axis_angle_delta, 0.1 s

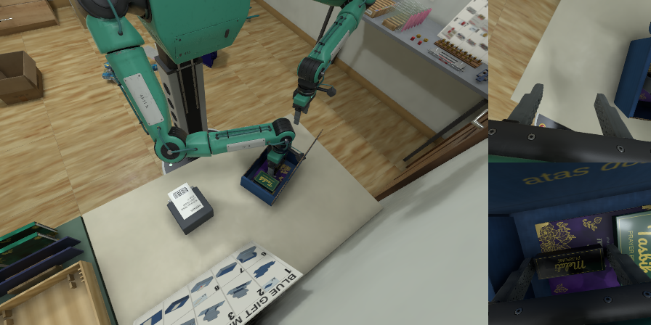R 511 82 830, 14 5 -99, 30 -95 -1, 97. L 421 267 940, 16 4 -99, 29 -96 1, 70. Base. Camera 749 -364 1613, -36 37 -86, 61 79 9

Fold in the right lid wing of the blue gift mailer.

right position: 0.0 0.0 1.2; rotation: 0.99 -0.09 0.06 0.1
left rotation: 0.81 -0.59 0.06 0.1
base: 0.0 0.0 0.0
